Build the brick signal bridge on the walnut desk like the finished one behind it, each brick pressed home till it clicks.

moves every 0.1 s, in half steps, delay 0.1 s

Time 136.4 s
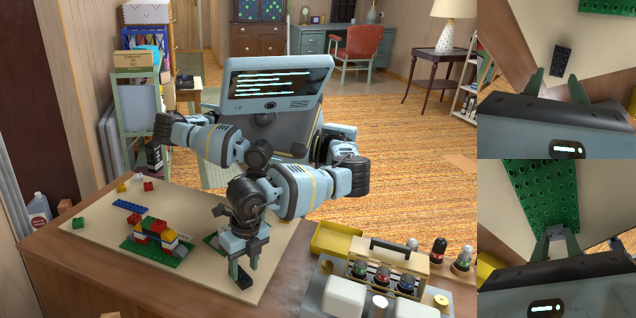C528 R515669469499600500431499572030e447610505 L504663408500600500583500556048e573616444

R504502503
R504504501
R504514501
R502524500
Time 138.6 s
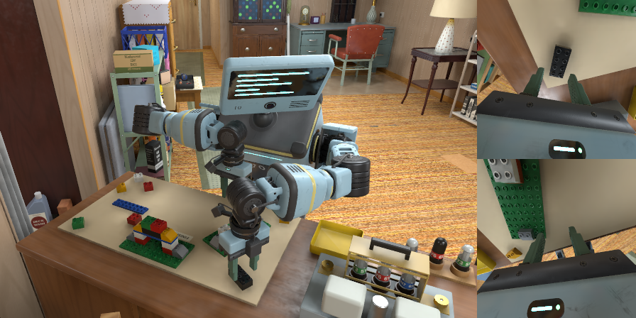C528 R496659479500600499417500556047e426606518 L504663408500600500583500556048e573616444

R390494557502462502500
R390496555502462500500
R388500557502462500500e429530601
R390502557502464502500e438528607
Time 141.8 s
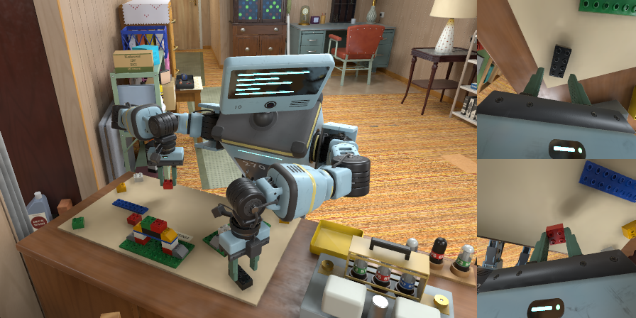C528 R444661503499600500400499498030e394622563 L504664408500600500583500556048e573616444

R603488437498538500500
R603492437498538500500
R601494437498538498500
R601496437500538498500e575470410
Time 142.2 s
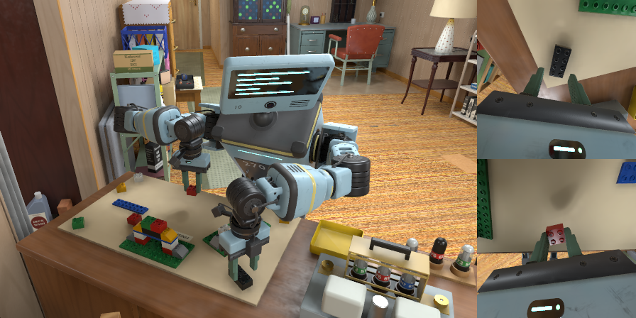C528 R467658489499600500404499527030e405615538 L504663408500600500583500556048e573616444

R603498437500538500500
R603500437498538500500
R603504435498536500500
R601510437500536500500
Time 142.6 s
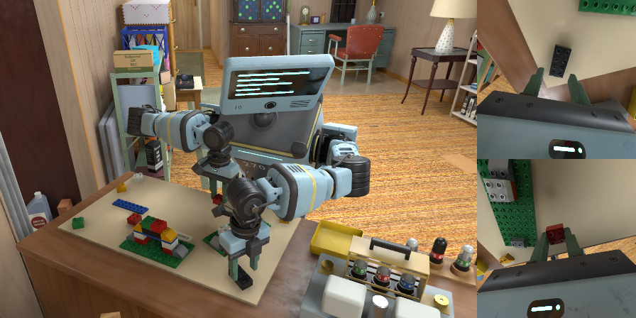C528 R486658477499600501414499550030e423609519 L504663408500600500583500556048e573616444

R592522443500534500500
R578532451498528498500
R546538470498518498500
R514538490
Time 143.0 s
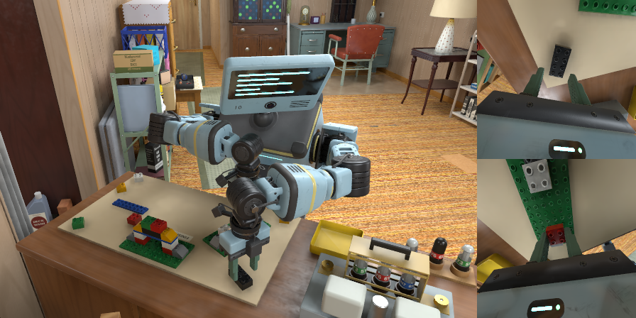C528 R508664464499600501430499571030e443610506 L504663408500600500583500556048e573616444

R498522500
R498508500
hold
R500500500
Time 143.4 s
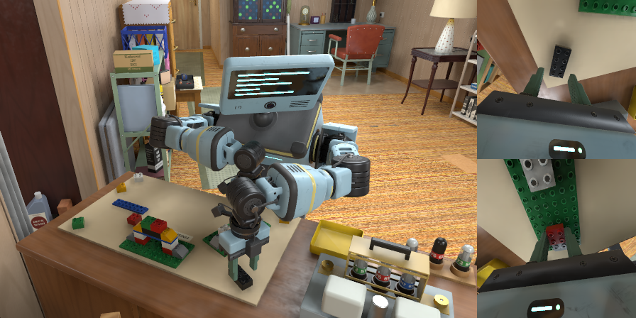C528 R508668463500600501431499572030e444612505 L504663408500600500583500556048e573616444

hold
hold
hold
R498498500
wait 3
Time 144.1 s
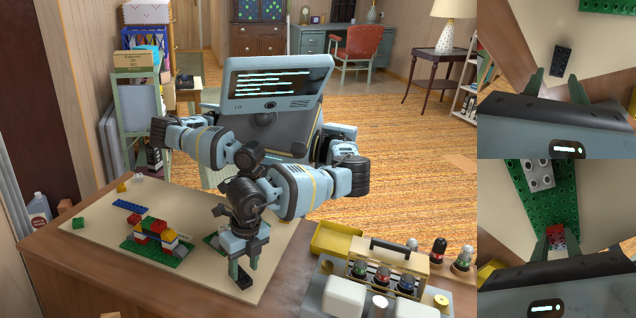C528 R508667463500600501431499572030e444612505 L504663408500600500583500556048e573616444

R503508507
R504514509500500502500
R505512507
R506506503
R504504499
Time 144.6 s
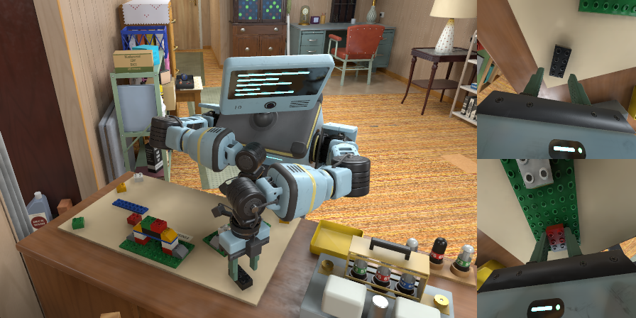C528 R509669464499600500431499572030e444613505 L504663408500600500583500556048e573616444

R501504496
R496504497
R494504499
R496514501e496502501
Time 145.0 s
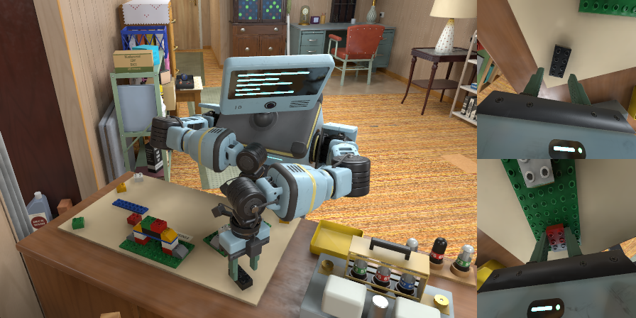C528 R509670464499600501431499572030e444613505 L504663408500600500583500556048e573616444

R498524502e498504500
R498522502
R498520502
hold
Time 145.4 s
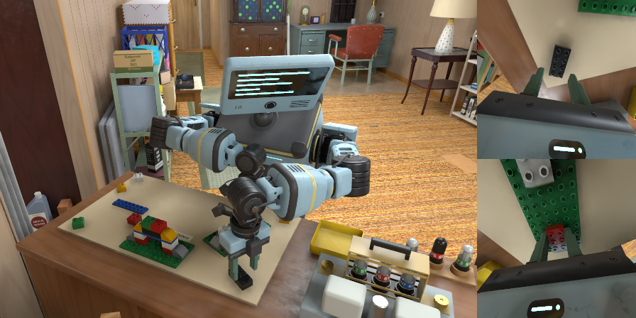C528 R509670464499600500431499572030e444613505 L504663409500600500583500556048e573616444

hold
R498510502500500500500
R500502502500500500518
R500500500
R500496500
hold
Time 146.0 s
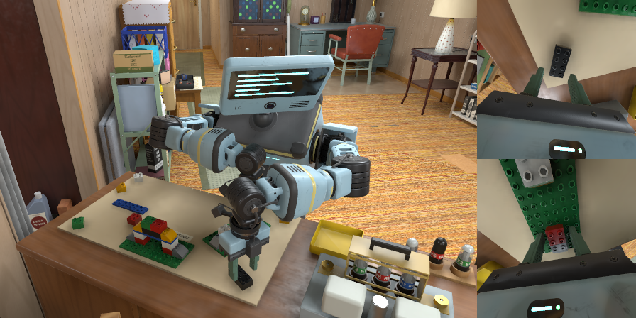C528 R509671464499600500431499572048e444613505 L504663408500600500583500556048e573616444

R500496500
R498478500
R489456506500496500500
R456452531500486500500
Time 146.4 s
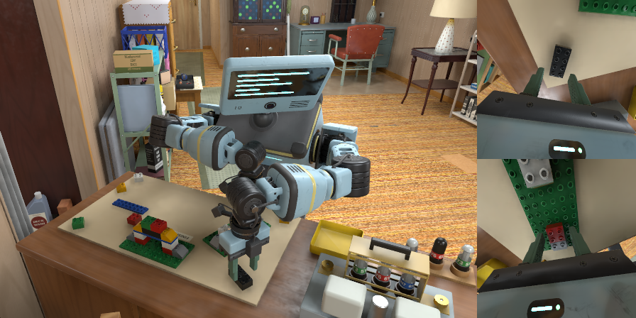C528 R509667464499600500431500572048e444612505 L504663408500600500583500556048e573616444

R419460554500476500500
R400472567500470500500
R398482569500468500500
R396488571502468502500e406506579
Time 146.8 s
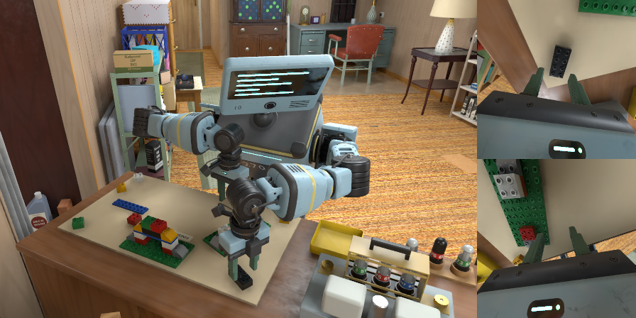C528 R491659476500600499418500558048e429608515 L504663408500600500583500556048e573616444

R396490571502468502500e409510589
R395492573502468500500e418518593
R395496573502466500500e423524602
R396498571502466502500e432528606
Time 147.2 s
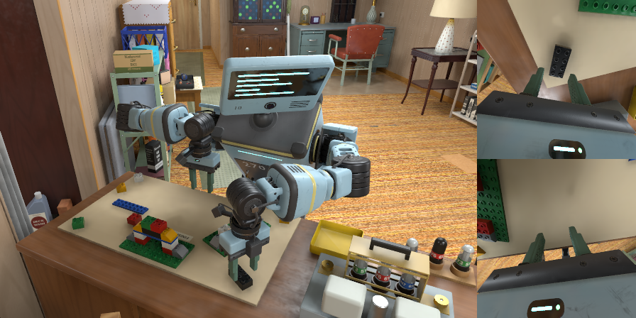C528 R469657492500600500407500536048e409611534 L504663408500600500583500556048e573616444

R396500571502468502500e439532615
R396502571502468500500e450534621
R395502573502468500500
R395504573502468502500
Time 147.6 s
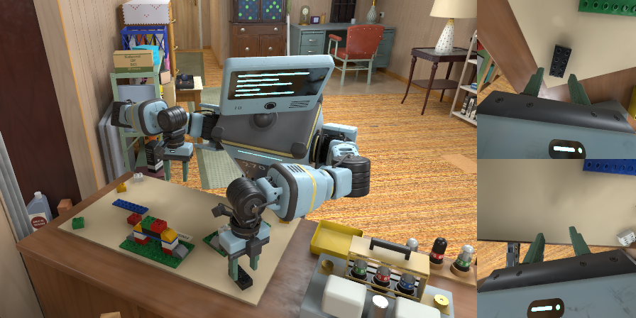C528 R449657505500600500401500515048e396618559 L504663408500600500583500556048e573616444

R396506571502468502500
R398510569502468500500
R400514569502468500500
R403518566502470500500
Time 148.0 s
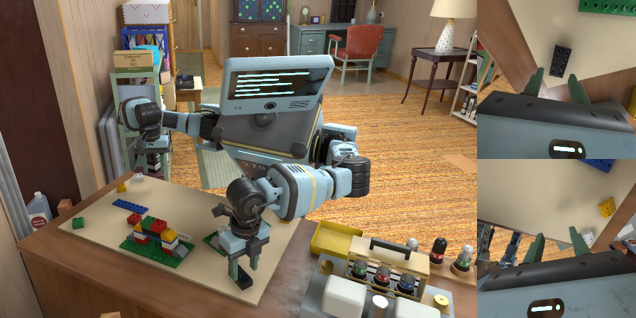C528 R423658523500600500401500488048e392627586 L504663408500600500583500556048e573616444

R414522558502472500500
R442528538502480502500
R470530521500490502500
R488520508
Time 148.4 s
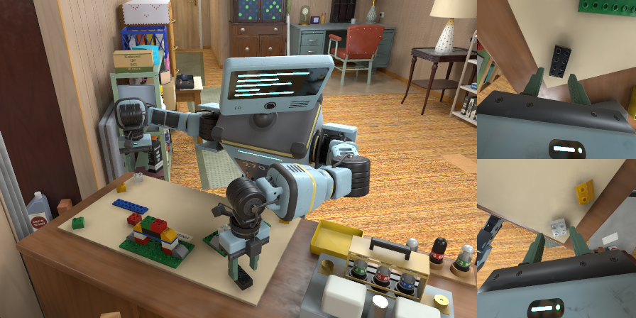C528 R408663533500600500404500472048e395634605 L504663409500600500583500556048e573616444

hold
hold
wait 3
R500500498
hold
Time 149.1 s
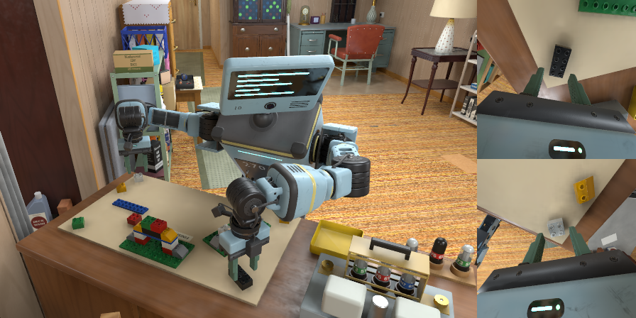C528 R407666535500600500405500470048e396634607 L504663408500600500583500556048e573616444

hold
hold
R500516498500498500500
R500532498
R500532498
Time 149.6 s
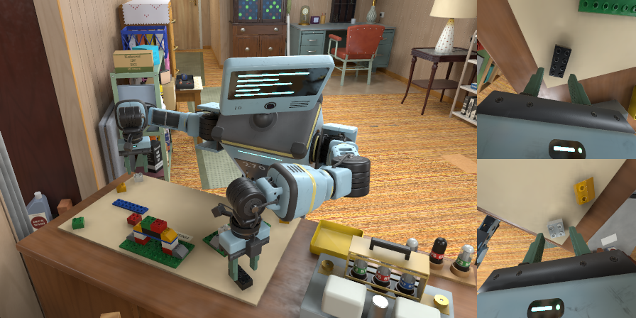C528 R407667534500600500405500470048e396635607 L504663408500600500583500556048e573616444

R500522500500500500460
R500510500500498500460
R500502500500498500460
R500500500500500500468
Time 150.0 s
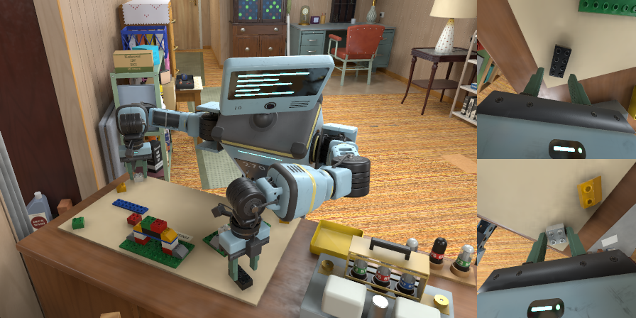C528 R407672534500600500405500469032e396635608 L504663408500600500583500556048e573616444

R500496498
R507482493500504500500
R521466485500508500500
R551460467500516500500
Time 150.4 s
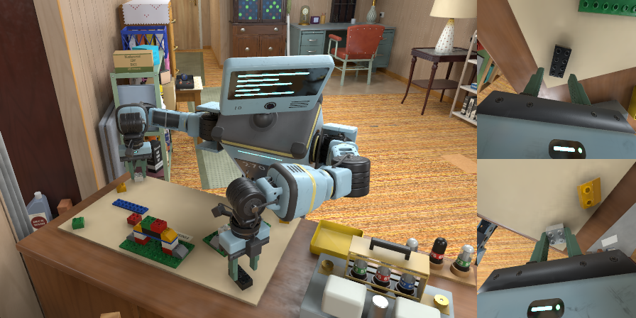C528 R407671534500600500405500469030e396635607 L504663408500600500583500556048e573616444

R581464446500524500500
R595472434500530500500
R600478431498532498500
R600482431498532498500e502446387 Le500500498
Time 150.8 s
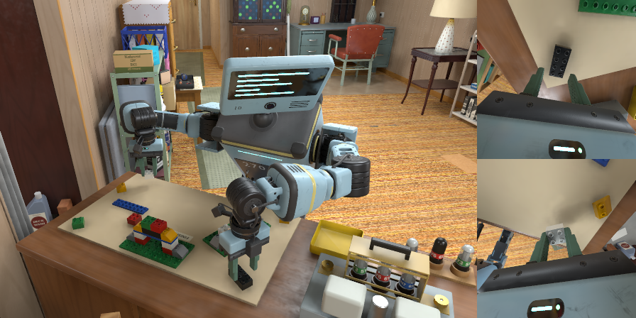C528 R423663523499600501401499486030e392631589 L504663408500600500583500556048e573616444

R600484433500532500500e515436385
R600486433498532500500e523452382
R602490431498532498500e534462380
R602490429498532498500
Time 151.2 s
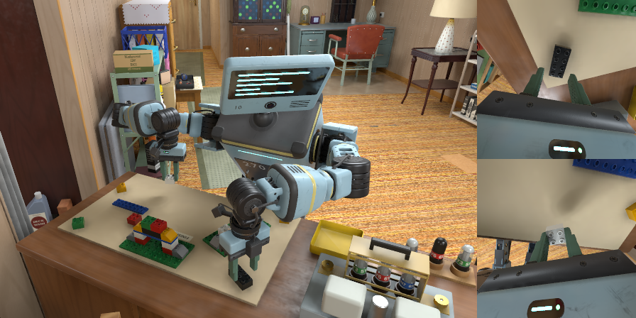C528 R445659508499600501401499510030e394621562 L504664408500600501583500556048e573617444

R602492431500532500500
R600494431500532500500
R602496431498532498500e572468403
R602498431498532498500
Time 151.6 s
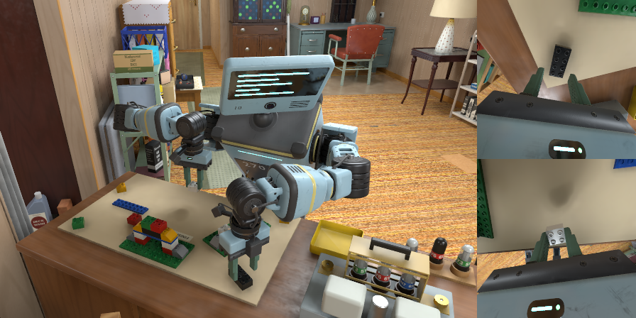C528 R468657492499600501406499534030e406613537 L504663408500600500583500556048e573617444

R602498431498532500500
R600502429498532500500
R600506431498532500500
R595512436500530500500
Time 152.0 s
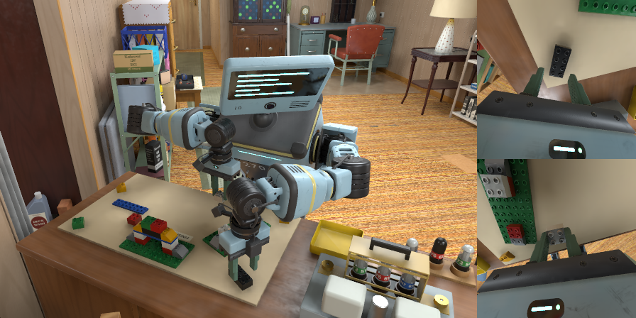C528 R487657479499600501415499553030e425608518 L504663408500600500583500556048e573617444

R584518442500528500500
R557526457498520498500
R531526477498510498500
R510516492
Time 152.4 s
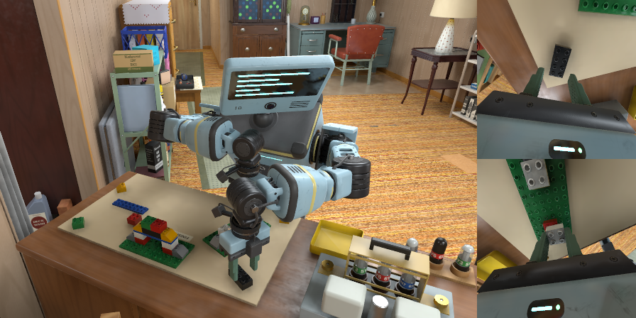C528 R508661465499600501429499571030e444609506 L504663408500600500583500556048e573617444

hold
hold
R498500500
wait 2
R500508500
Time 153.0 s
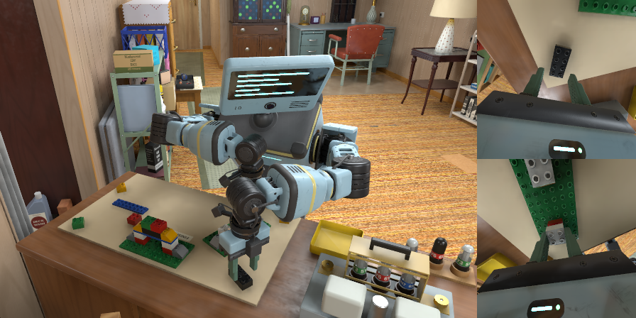C528 R509663464500600501430499572030e445610506 L504663408500600500583500556048e573617444

R500514498500502500500
R498512498
R496504499
R496506501
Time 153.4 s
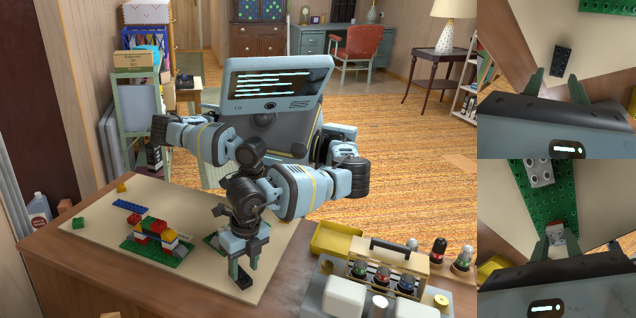C528 R509664464500600501431499572030e445610505 L504663409500600500583500556048e573617444

R497506504
R502506502
R504508501
R502516500
